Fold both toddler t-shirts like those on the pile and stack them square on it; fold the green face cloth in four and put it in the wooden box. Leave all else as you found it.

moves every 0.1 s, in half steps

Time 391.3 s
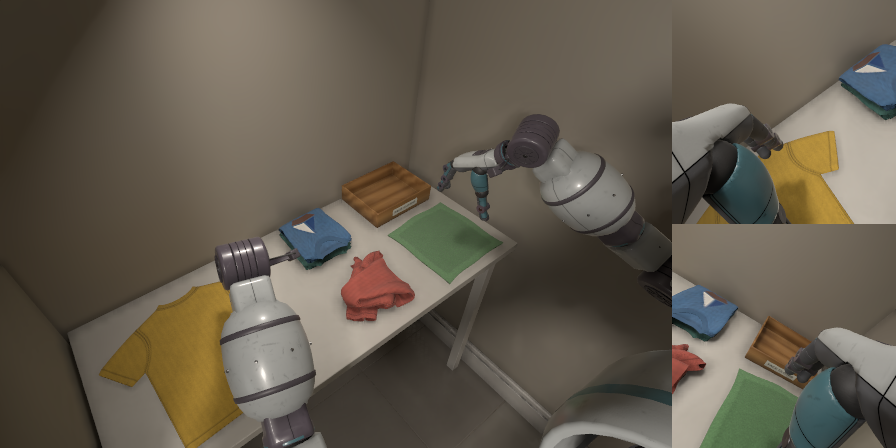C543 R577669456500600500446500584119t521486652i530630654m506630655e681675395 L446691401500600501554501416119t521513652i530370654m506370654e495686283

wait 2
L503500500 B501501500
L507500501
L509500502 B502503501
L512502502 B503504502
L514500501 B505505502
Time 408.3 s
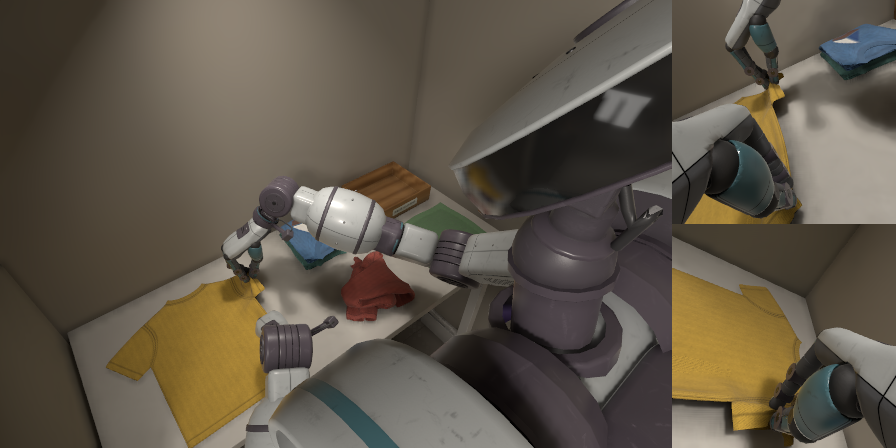C543 R436710431502600501403502474000t523549654i533567656m506561654e566675411 L468715379514598512564500423000t521451654i525433656m509444578e485703244

R470468476504484490500 L480484483511502486500
R472472478504484490500 L480486483511502486500
R472476478504484490500 L480488486511502486500
R472482475504484490500 L480492486511502486500
R470486476504484490500 L480494483511502486500
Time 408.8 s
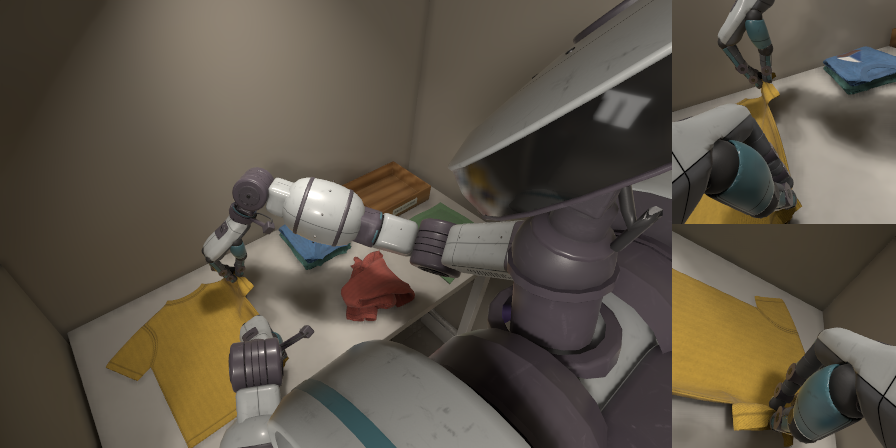C543 R429703426510599507409512461000t523549654i533567656m506561654e554668413 L463712376526594521562500421000t521451654i525433656m509444578e482701237

R470490476506484491500 L480498483511502486500
R470496476506484489500 L479500485513502484500
R466502475506486489500 L479504485511502483500
R465506473504486487500 L477504483513500484500
R465512473504486487500 L476508482513500484500
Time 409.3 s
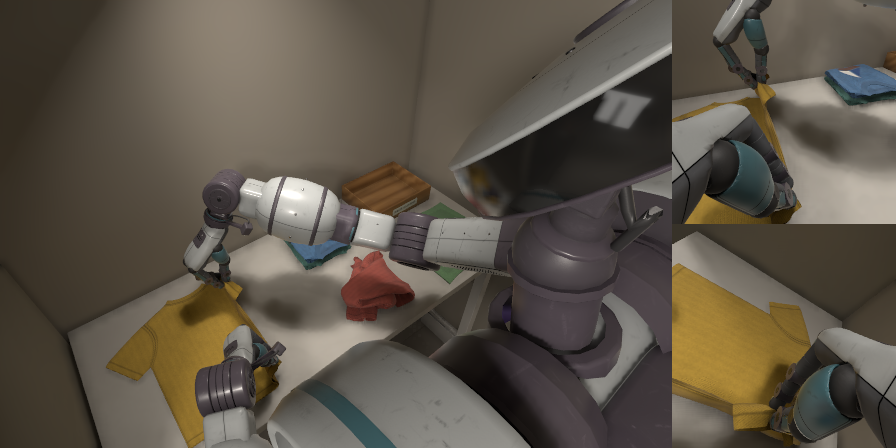C543 R422702420517598512415521451000t523549654i533567656m506561654e541662412 L459711372538588528561500420000t521451654i525433656m509444578e479698228

R466514472504484487500 L476512482513500484500
R466516472504484487500 L477512483513502484500
R467518473504484487500 L477512483513500484500
R469518478506486489500 L480514483511500486500
R472520478506488489500 L482514485511500486500
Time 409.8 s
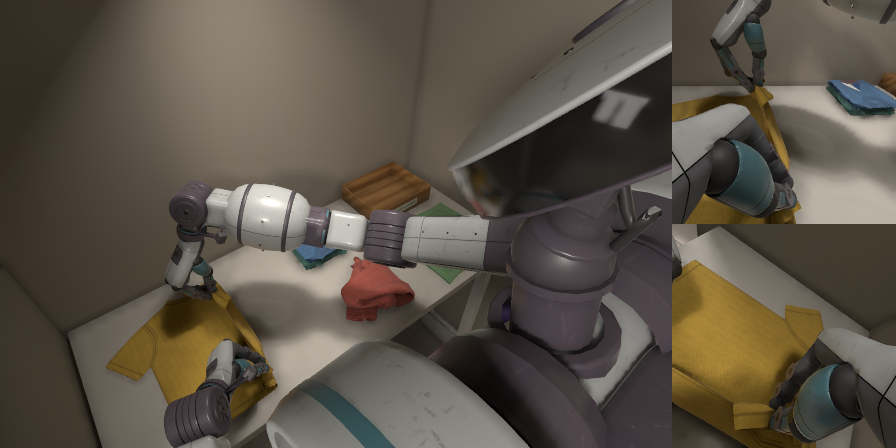C543 R414706413527594520427533441000t523549654i533567656m506561654e526656407 L453714368550578537560500420000t521451654i525433656m509444578e477694219

R473522479506492489500 L482514487510500490500
R474526478504492490500e455472480 L483514489508500491500
R476532479504494490500e458466489 L486516489507500490500
R477532483504494490500e456460490 L486518489507500490500
R480538483504494490500e455464483 L487520487507500490500
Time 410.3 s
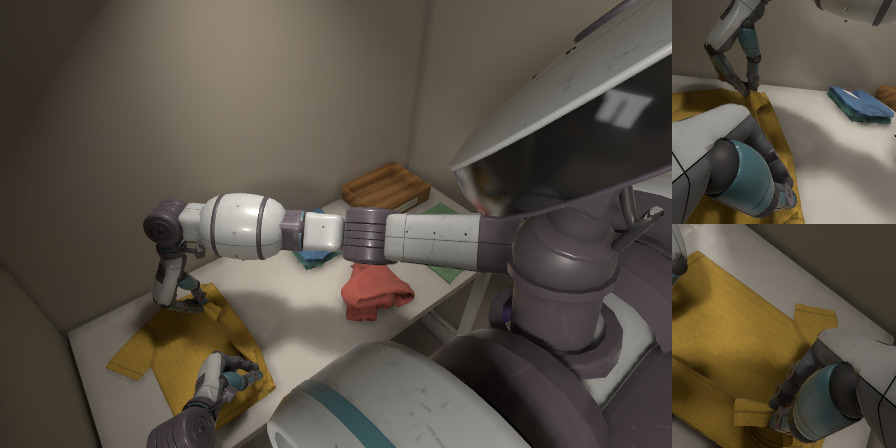C543 R408713409534590525434543438000t523549654i533567656m506561654e514648403 L450717365557571543560500420000t521451654i525433656m509444578e476691214

R482536485504494490500e457468480 L487518490506500491500e491490486
R487522490503496494500e472478486 L491512494504500496500e493492490
hold
hold
L503498500
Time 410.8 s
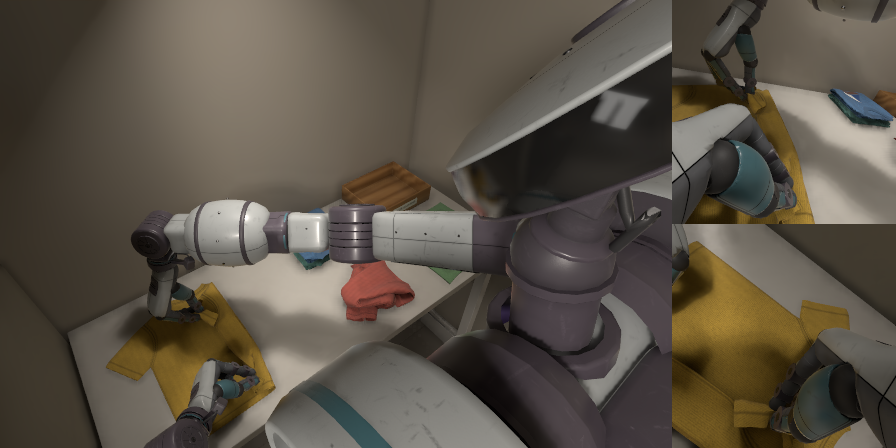C543 R405718407538588529438547437000t523549654i533567656m506560654e508643400 L448720364559567545560501420000t521451654i525433656m509444578e474690213

hold
hold
hold
R499502499 L497500500
hold
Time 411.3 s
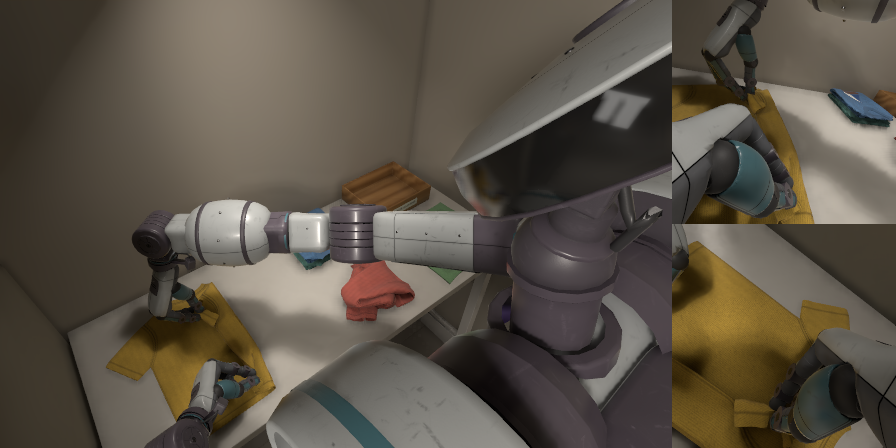C543 R405718407538588528438547437000t523549654i533567656m506560654e508644400 L448720364559567545560501420000t521451654i525433656m509444578e474690213

hold
R499500501
hold
hold
hold
R503498500 L506498503
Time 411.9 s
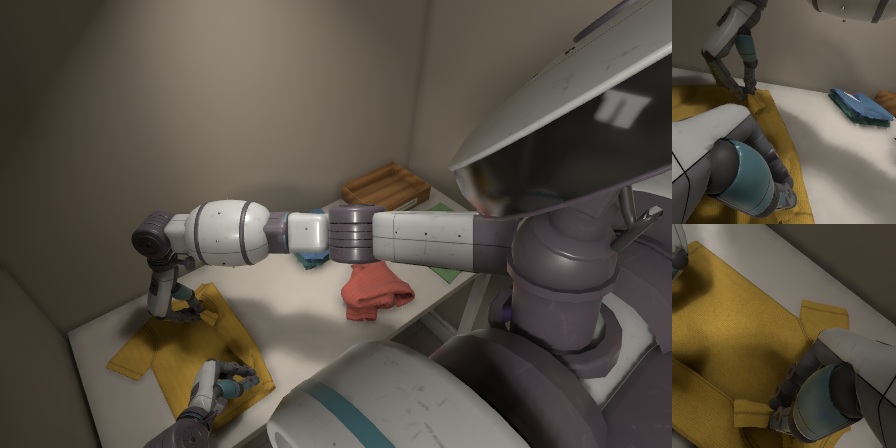C543 R405718407538588528438547437000t523549654i533567656m506561654e508643400 L448720364559567545560501420000t521451654i525433656m509444578e474690213

R506496503e507494513 L511494506
R506494506e507488518 L516492507
R506494506e506486517 L513492507
hold
L501498501
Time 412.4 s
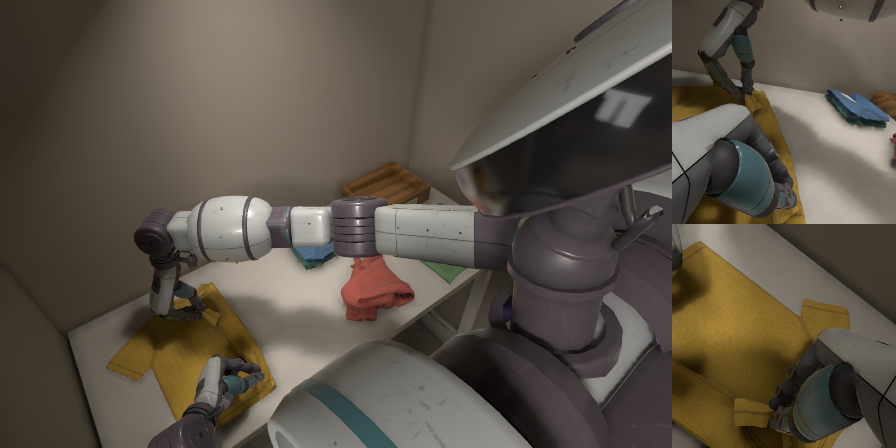C543 R406717408538588529438547437000t523549654i533567656m506560654e509642403 L450718365559567545560501420000t521451654i525433656m509444578e476691213

R500500500
hold
hold
hold
hold
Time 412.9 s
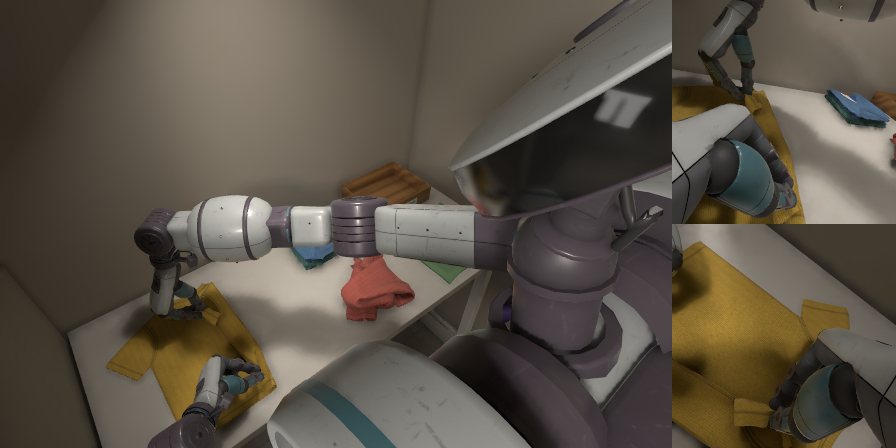C543 R406717408538588528438547437000t523549654i533567656m506560654e509642403 L450718365559567545560501420000t521451654i525433656m509444578e475691213

R501500501 L503502500
hold
hold
hold
R500498500
R500496500t501520492i497487494m500498497e500490508 Lt503478491i504522491m500500502
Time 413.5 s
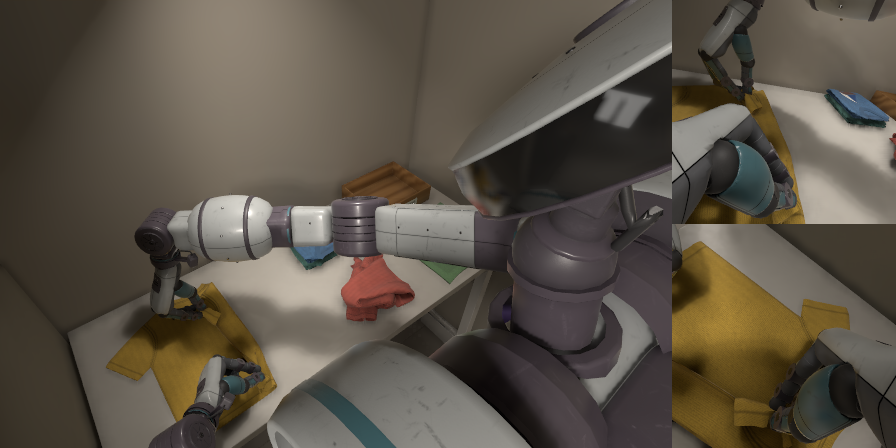C543 R406717408538588528438547437000t523549654i533567656m506561654e510642403 L451718365559567545560501420000t521451654i525433656m509444578e476691213

Rt499500497i498507499m500512500 Lt501498497i500500499m500500507
Rt499483500i498517499m500528503 Lt500515499i497486499m500501513
Rt499479500i498519499m500522501 Lt499519499i494480499
Rt499479501i499516500 L500500500t499520500i495480499m500500507
Rt500490500m500506499 Lt500510500i498491499
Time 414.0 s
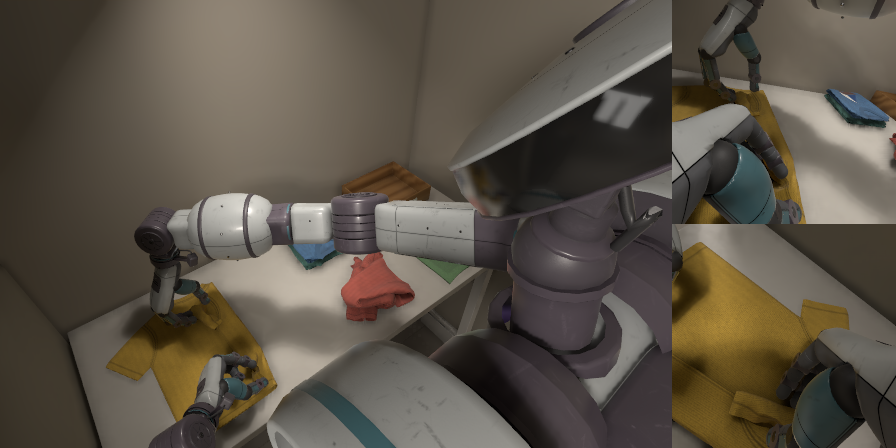C543 R406717408538588528438547437036t521530653i530587655m506585655e510640404 L451718365559567545560501420020t521470653i522413655m509445592e476691213

Ri500502500m500504500 Lt500503500
Li500501500
Lt500499500
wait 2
R493488496497504506500e510494516 L493490496494500506500
R489476492494508514500e521488530 L486480489490500513500
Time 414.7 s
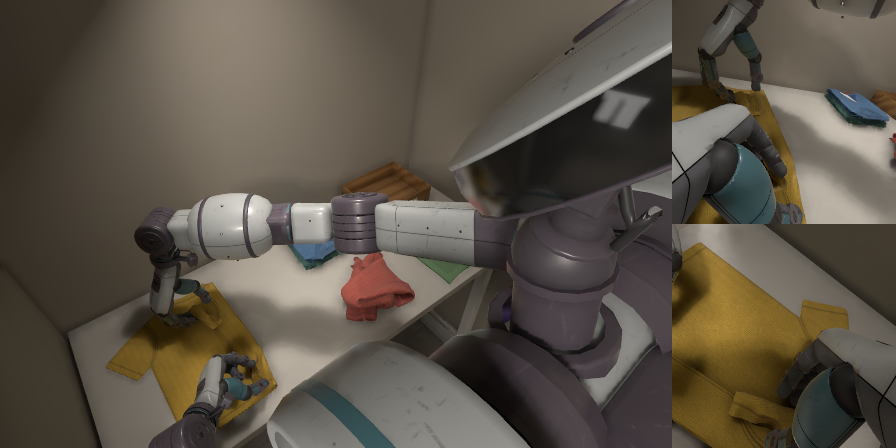C543 R406716407537589528437546437041t521527653i530588655m506589655e510640405 L450718365558568544560500420021t521470653i522413655m509445592e475691213

R486468489492512517500e528492534 L482472487487500518500
R486470489492512517500 L484474487485500518500
R486476486492512517500 L484476487485500518500
R484472487492512517500 L480472489486500520500
R483470489492512517500 L482474487486500520500
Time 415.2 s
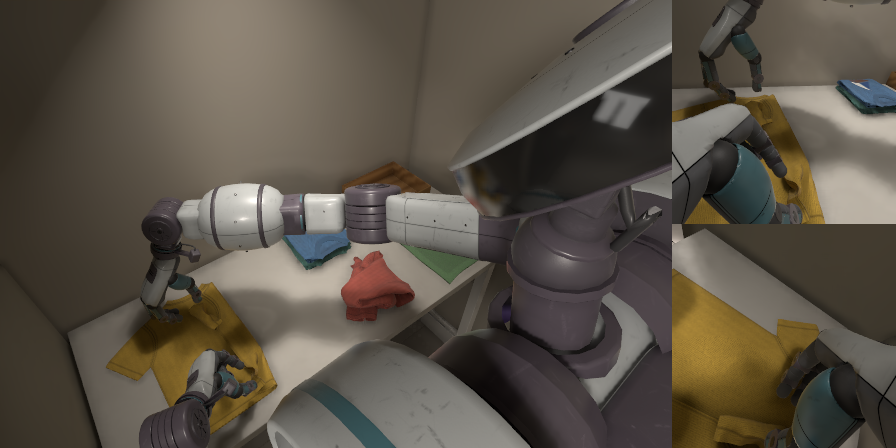C543 R402710404527594520426533441041t521527653i530588655m506589655e517640411 L446713362547580536560501420021t521470653i522413655m509445592e470689213

R486474489492510517500 L484476487486500517500
R487474490492510517500 L483476486486500517500
R486472489493510516500 L483476489486500517500
R491484492496508510500 L490484493
L496494499496500504500
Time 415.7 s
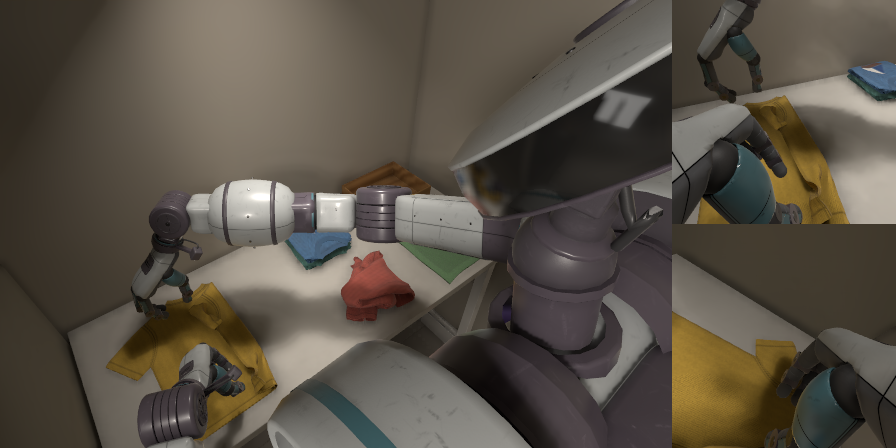C543 R398703401514598511417518447041t521527653i530588655m506589655e522643414 L441707358534590526560500420021t521470653i522413655m509445592e465687214

L499500499
hold
hold
R520500523500496497500 L513502513497502503500t500497500i500503500
R541502546503492494500 L524502524496502507500t500494500i501506500
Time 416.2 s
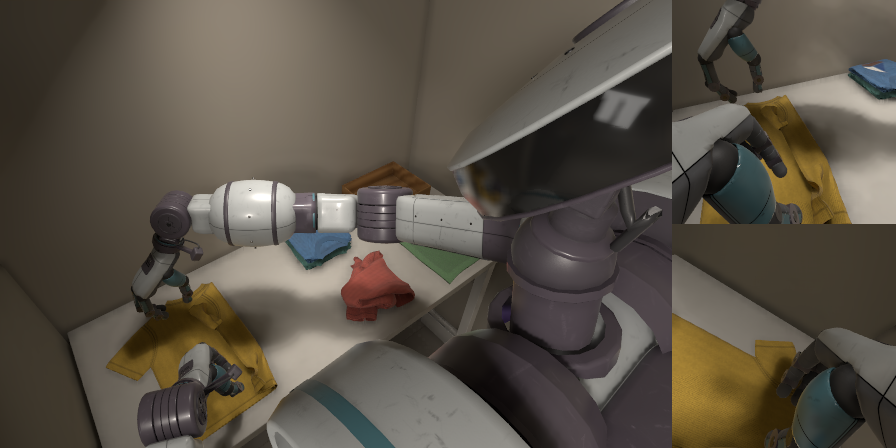C543 R399703401515598511418518446041t521527653i530588655m506589655e523644415 L441707358533591525560500420020t521470653i522414655m509445592e464688215

R553506561503492492500 L530504530494500509500t500491500i501509500
R551510556503492492500 L528506528496500507500t500490500i501510500
R545512548504492490500e518488521 L526510525494500506500t500496499i500505499
R540512542504490490500 L523510523493500507500t500502500i500499500
R534514537504490490500 L521512521494500509500t500500501i500501500
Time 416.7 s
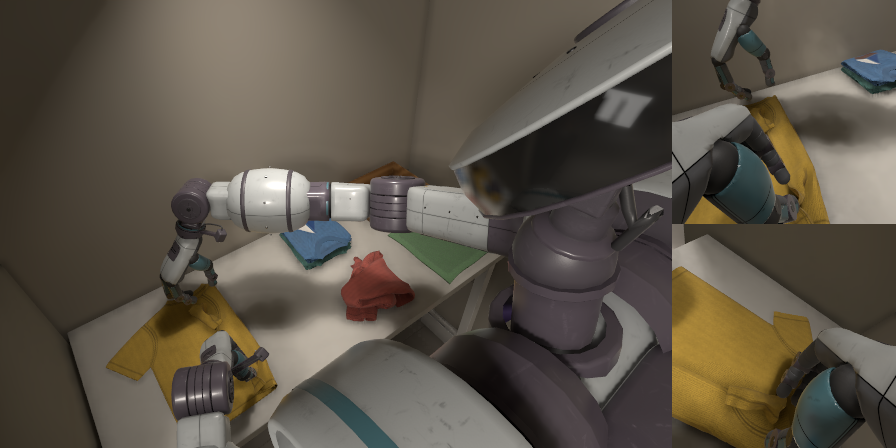C543 R411705415521597516424526441041t521527653i530588655m506589655e530642420 L448709365527594521560500420006t522461653i524423654m509445592e467692224

R533520535503492492500 L520516520494500509500t500499500i500501500
R528522531504492490500 L517516520496500507500t501488497i502511497m500501498
R524522524504492490500 L516516518496500507500t500498500i500501501m500501501
R520526517503492492500 L514524514494500506500t500497500i500501500m500501500
R517534514 L511532511496500504500t501491498i501507498m500500498
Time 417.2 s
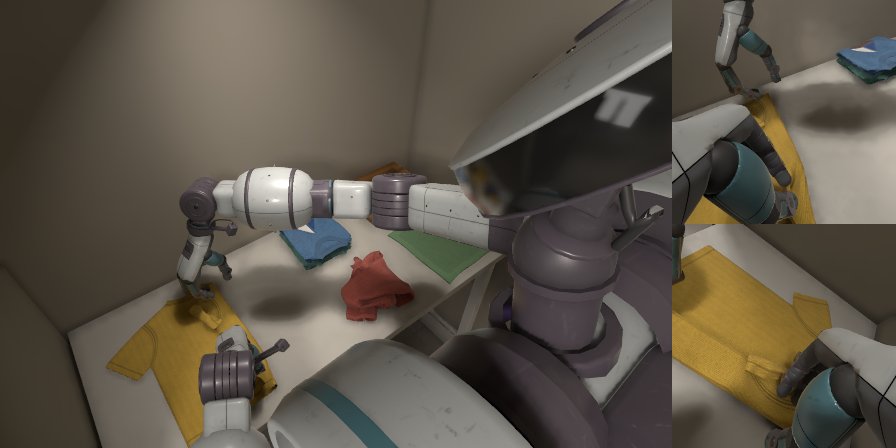C543 R418711422527594520430533436041t521527653i530588655m506589655e531641421 L452713370521596516560500420000t522457653i524427655m509446592e470695230

R514546511 L510544510t500501500i499500500m500499501
R511552508 L507550510t499504501i499496501
R507540504 L506536506i499494502m500500502
hold
hold
